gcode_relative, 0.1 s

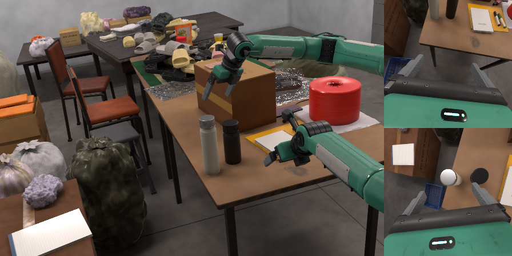R 555 -679 330, 35 -32 -88, -88 -43 -20, 107. L 479 -310 237, 1 -74 -67, -100 -1 0, 110. Camera 986 672 870, -21 -88 -42, -95 28 -11

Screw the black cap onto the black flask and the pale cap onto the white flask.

T1 G91 G1 X-5.9 Y4.5 Z6.2 A-2.2 B-2.9 C0.2 S110.0
T2 G91 G1 X-0.1 Y-0.1 Z0.0
